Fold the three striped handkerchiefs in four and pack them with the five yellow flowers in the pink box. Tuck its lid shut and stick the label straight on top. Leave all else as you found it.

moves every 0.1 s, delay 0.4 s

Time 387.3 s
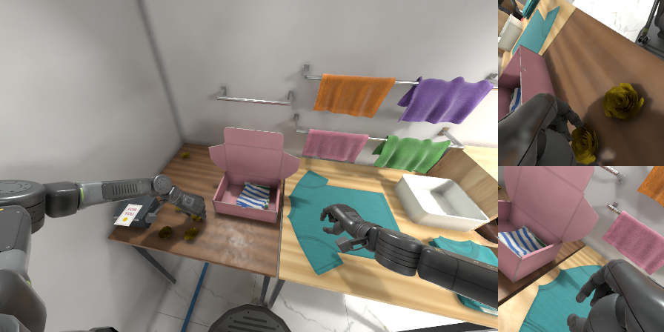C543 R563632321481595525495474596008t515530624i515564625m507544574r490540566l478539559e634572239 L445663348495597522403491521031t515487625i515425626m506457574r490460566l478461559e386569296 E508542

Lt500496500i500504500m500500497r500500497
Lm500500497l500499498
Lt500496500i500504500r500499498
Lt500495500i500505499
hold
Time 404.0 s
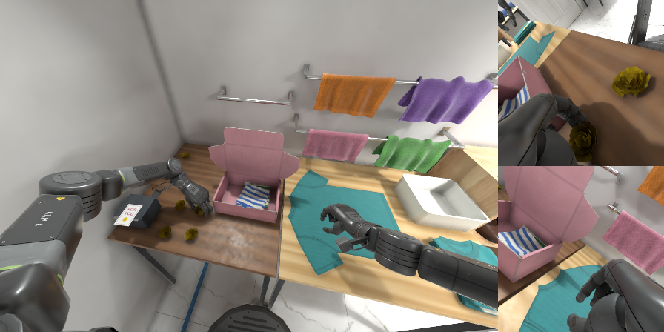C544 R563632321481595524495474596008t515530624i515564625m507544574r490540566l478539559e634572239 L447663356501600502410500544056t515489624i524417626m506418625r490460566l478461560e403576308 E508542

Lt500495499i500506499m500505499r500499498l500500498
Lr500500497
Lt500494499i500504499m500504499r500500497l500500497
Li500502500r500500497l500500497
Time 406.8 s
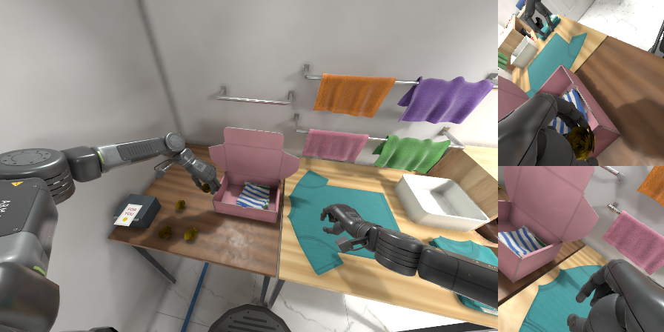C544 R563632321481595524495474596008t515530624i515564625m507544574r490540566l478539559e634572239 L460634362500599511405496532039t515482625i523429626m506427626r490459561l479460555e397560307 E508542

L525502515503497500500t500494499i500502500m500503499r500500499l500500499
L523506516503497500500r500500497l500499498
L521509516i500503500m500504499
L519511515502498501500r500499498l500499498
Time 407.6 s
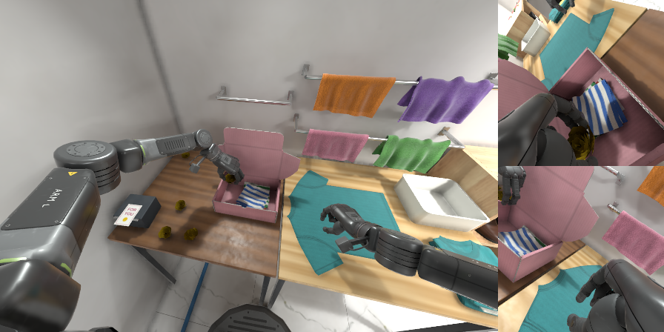C544 R563632321481595524495474596008t515530624i515564625m507544574r490540566l478539559e633572239 L482637376499598518403494523037t515481624i524430625m506427625r490459561l479460555e416562317 E508542

Ll501501501
L500499499
Lt500497500r500501502l501501502
L500501499t501498500i499500500
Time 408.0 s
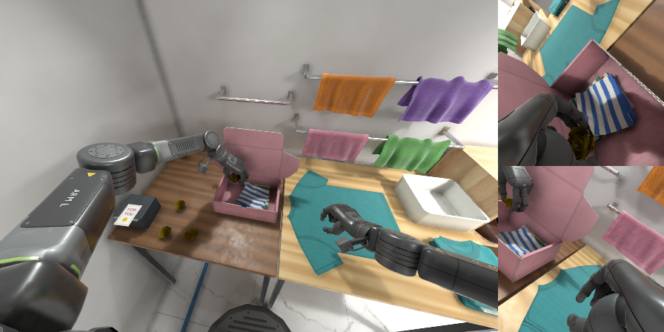C544 R563632321481595525495474596008t515530624i515564625m507544574r490540566l478539559e633572238 L486640379497598519403493522037t515481624i524430625m506427625r490458559l478459554e422565319 E508542

L499503500m500502499r500501502l500500502
L499507500501500500500r500500502
L498510501t500498500
L498514500i501500500m500501500l500500501e506505501
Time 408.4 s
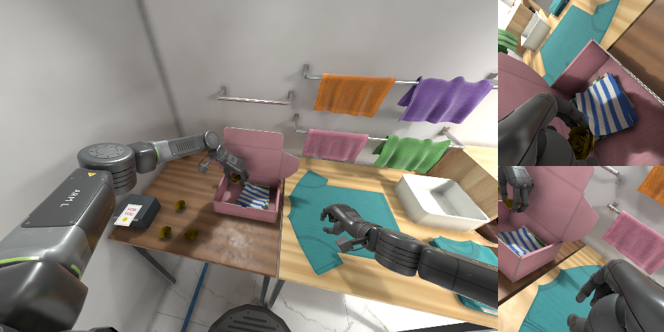C544 R563632321481595524495474596008t515530624i515564625m507544574r490540566l478539559e633572238 L486640379497598520403493522038t515482625i524430625m506427626r490459561l479460556e423565319 E508542

L498515501500499501500r500500501e507506500
L499515501e507508500
L499514501e507510500
L499512500501500500500t500499500
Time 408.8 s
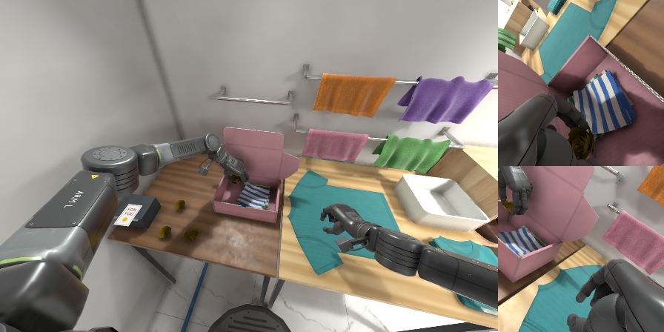C544 R563632321481595524495474596008t515530624i515564625m507544574r490540566l478539559e633572238 L486643380497598520403493522038t515482625i523429625m506427625r490459563l478460557e423567319 E508542

L498509500
L499506500
Ll501500501
hold
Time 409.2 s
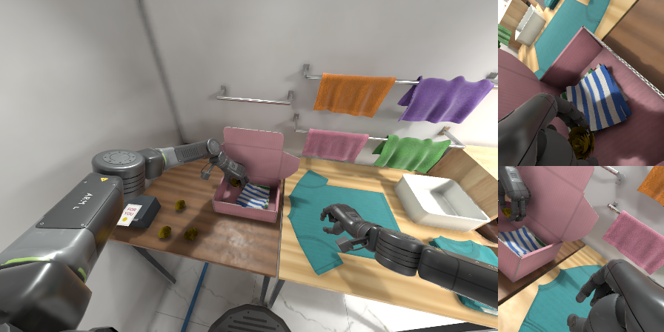C544 R563632321481595524495474596008t515530624i515564625m507544574r490540566l478539559e633572238 L486649380496598520403492521038t515482625i524429625m506427626r490459564l478460558e426570319 E508542

L499499499
hold
hold
hold
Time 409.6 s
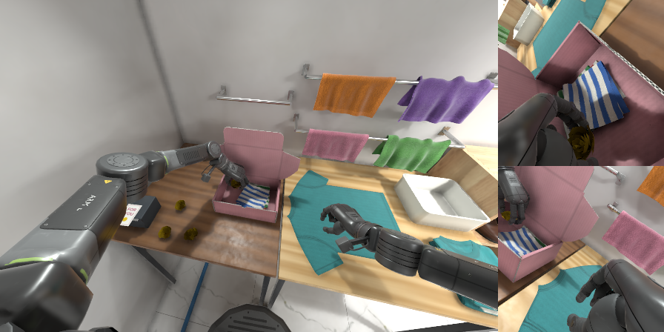C544 R563632321481595525495474596008t515530624i515564625m507544574r490540566l478539559e633572238 L485652381496598521403492521039t515482625i524429625m506427626r490459564l479461559e427572318 E508542

L499500499
L499501499
L499503500
L499504500
L499505500
L500505499
L500505500
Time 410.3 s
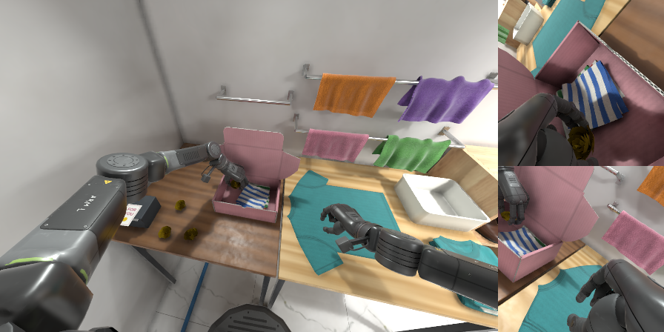C544 R563632321481595524495474596008t515530624i515564625m507544574r490540566l478539559e633572238 L485652381496598521403492521039t515482625i524429625m506427626r490459564l479461559e427572318 E508542

L499505500
L499505500
L499505499500500501500
L499505500
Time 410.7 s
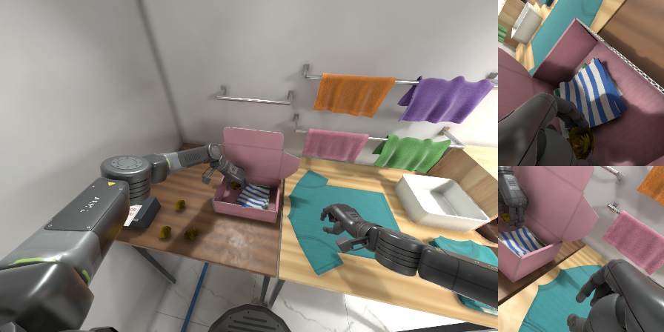C544 R563632321481595524495474596008t515530624i515564625m507544574r490540566l478539559e633572238 L485655381496598521403492521039t515482625i524429625m506427626r490459564l479461559e429574318 E508542

L499505499
L499506499
L499506500
L499506500
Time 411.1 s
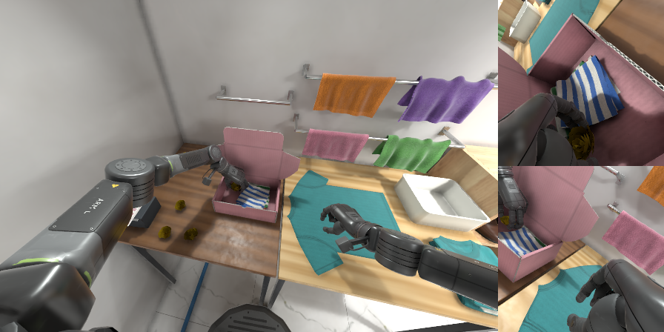C544 R563632321481595524495474596008t515530624i515564625m507544574r490540566l478539559e633572238 L485657381495598521403491521039t515482625i524429625m506427626r490459564l479461559e430576318 E508542

L499504500t500498500m500502500
L499503499
L500503499i500501500
Lt500497499
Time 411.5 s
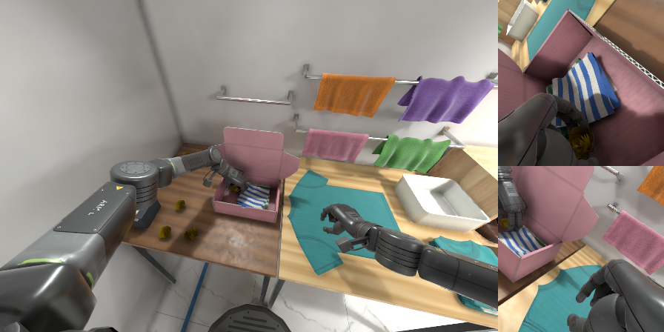C544 R563632321481595524495474596008t515530624i515564625m507544574r490540566l478539559e633572238 L485660381495598521403491521039t515482625i524429625m506427626r490459564l479461559e432578318 E508542

Lm500502499
hold
hold
hold
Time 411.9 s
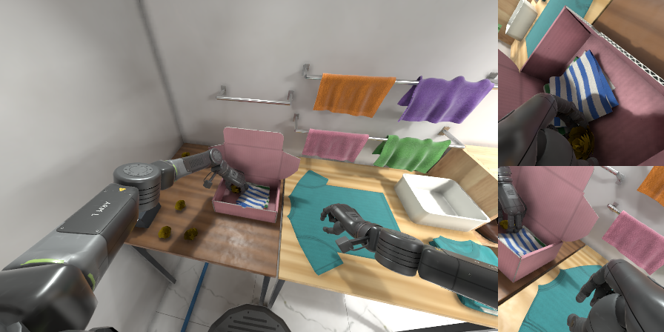C544 R563632321481595525495474596008t515530624i515564625m507544574r490540566l478539559e633572238 L485662381495598521403491521039t515482625i524430625m506427626r490459564l479461559e433579317 E508542

Lt500498500i500499500m500501500r500500501
Lt500502500i500495500m500497500
Lt500505500i500491500m500493500r500500501l500500501
Lt500506500i500491500m500492500
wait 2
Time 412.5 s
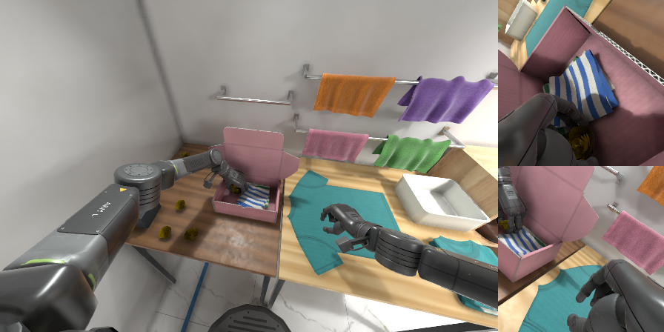C544 R563632321481595524495474596008t515530624i515564625m507544574r490540566l478539559e633572238 L485662381495598521403491521039t515482624i524429626m506427626r490459565l479461559e433579317 E508542

hold
Li500498500
hold
hold
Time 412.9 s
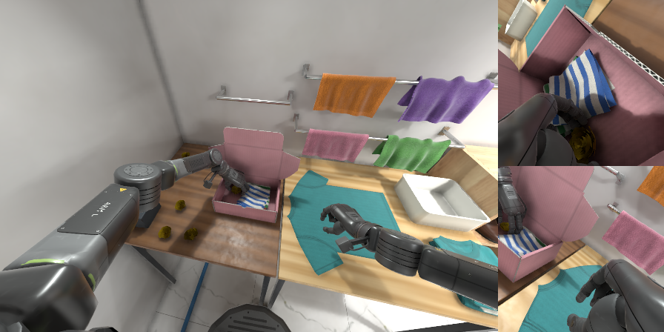C544 R563632321481595524495474596008t515530624i515564625m507544574r490540566l478539559e633572238 L485662381495598521403491521053t515488624i524420625m506419626r490459566l479461560e433579317 E508542

Li499498500
hold
hold
Li500499500
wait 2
L499495499i501499500
L500490499
L500483499i501500500
L501479498499501499500i500501500
L499476498e491483503
L499476497
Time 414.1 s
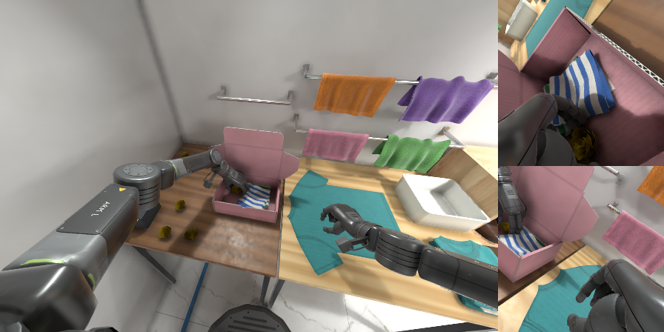C544 R563632321481595524495474596008t515530624i515564625m507544574r490540566l478539559e633572238 L485661381495598521403491521055t515488624i524418625m506419626r490459566l479461560e433579317 E508542

L498475497
L498476495
L497476494
L496477493
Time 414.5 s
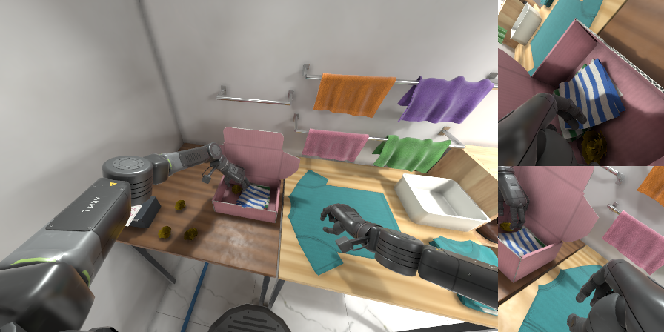C544 R563632321481595525495474596008t515530624i515564625m507544574r490540566l478539559e633572238 L485653381496598520403492522054t515488624i524418625m506419626r490459566l479461560e429574318 E508542

L495477492
L495479491
L495483492e489485498
L496488494
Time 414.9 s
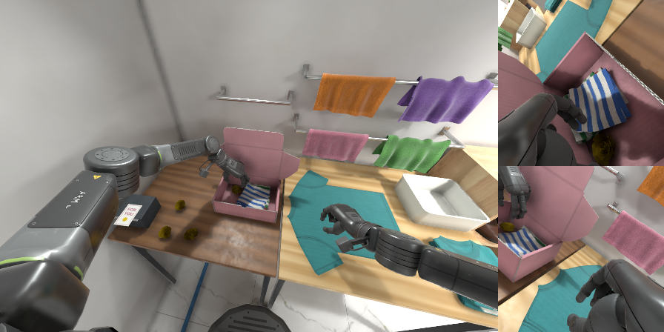C544 R563632321481595524495474596008t515530624i515564625m507544574r490540566l478539559e633572238 L485644379496598520403492522054t515488624i524419625m506419626r490459566l479461560e424568319 E508542

L498492496
hold
hold
hold
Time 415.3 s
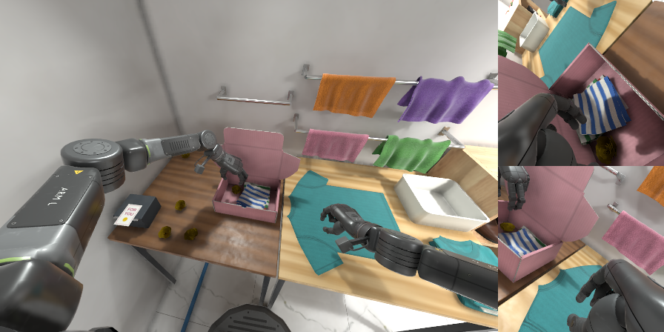C543 R563632321481595525495474596008t515530624i515564625m507544574r490540566l478539559e633572239 L483637376496598520403491522054t515488624i524419625m506419626r490459566l479461560e418562318 E508542

L492497497499500500500t500504500i500496500m500496500
L483495493
L471494489498499499500
L464494486496499498500
L457495485495499498500
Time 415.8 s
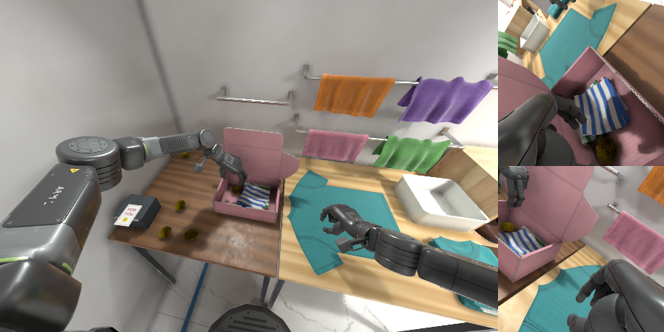C543 R563632321481595524495474596008t515530624i515564625m507544574r490540566l478539559e633572239 L483636376496598520403492522054t515488624i524418625m506419626r490459566l479461560e417560317 E508542

L455496486496500498500e470496483
L455498487496500499500
L455499487496500499500
L451502488495499499500
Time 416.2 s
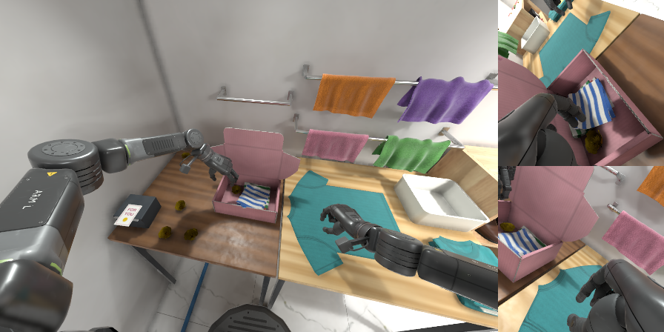C543 R563632321481595525495474596008t515530624i515564625m507544574r490540566l478539559e633572239 L471634372497599516402494521062t515492624i524415625m507415626r490459566l479461560e409560314 E508542

L448504489496500499500
L447506490497500499500e481504484
L447510490497500500500e485503487
L454513493497500500500
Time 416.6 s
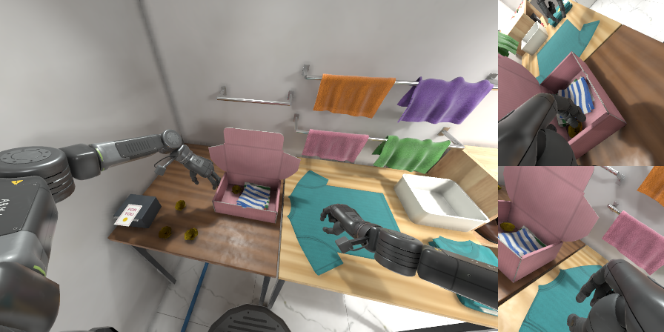C543 R563632321481595524495474596008t515530624i515564625m507544574r490540566l478539559e633572239 L454634367499599511402497521062t515492624i524415625m507415626r490459566l479461560e397559307 E508542

L462517495497500500500
L474522497497500499500
L485527498
L494527499
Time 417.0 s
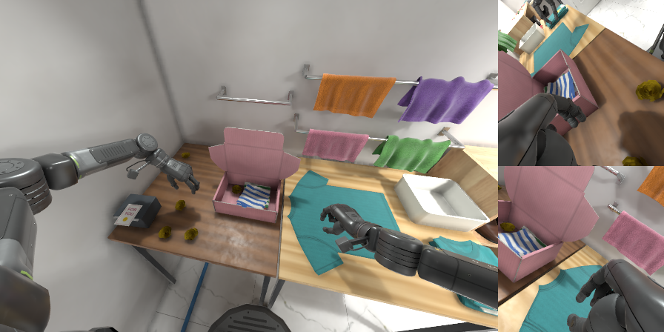C543 R563632321481595524495474596008t515530624i515564625m507544574r490540566l478539559e634572239 L433637363500600507402499521062t515492624i524415625m507415626r490459566l479461560e390561301 E508542

L498524500
L499514500
hold
hold
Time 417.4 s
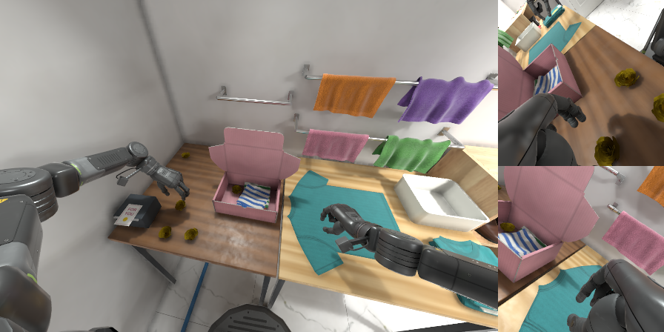C543 R563632321481595525495474596008t515530624i515564625m507544574r490540566l478539559e634572239 L424646362501600503402501521062t515492624i524415625m507415626r490459566l479461560e390566300 E508542

L501499499
hold
hold
hold
hold
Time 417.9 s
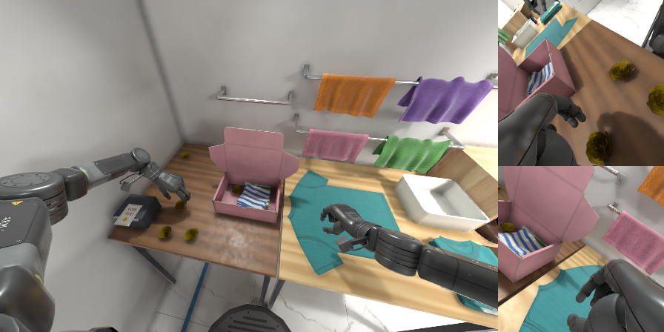C543 R563632321481595525495474596008t515530624i515564625m507544574r490540566l478539559e634572239 L423651362501600503402500521062t515492624i524415625m507415626r490459566l479461560e392570301 E508542

hold
L501502499
L501505499
L501510499
L500512500e506504504
L500514500500500501500
L500514500
L500515499
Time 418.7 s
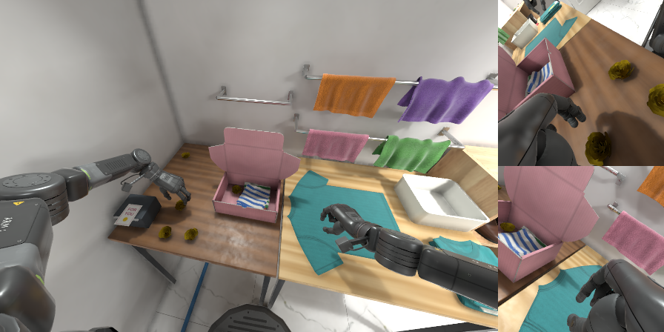C543 R563632321481595525495474596008t515530624i515564625m507544574r490540566l478539559e634572239 L424653362501600503402500521062t515492624i524415625m507415626r490459566l479461560e392570301 E508542

L500514499
L500511500
L500507500
L500504499
